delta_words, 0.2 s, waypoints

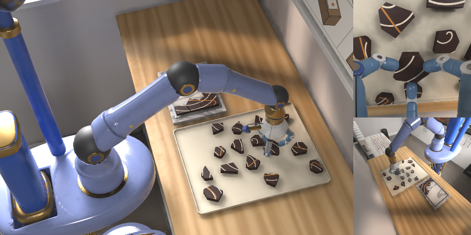R 202 1536 1125, 0 100 0, 39 0 92, 42, tips 0 -31 133, 24 13 132, -24 13 132. Base. Camera 2428, -6 77 64, 100 8 0

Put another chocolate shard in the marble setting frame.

R left 39 up 8 away 43 cw 16 close 15t500505498i492495496m508496496 B500500500
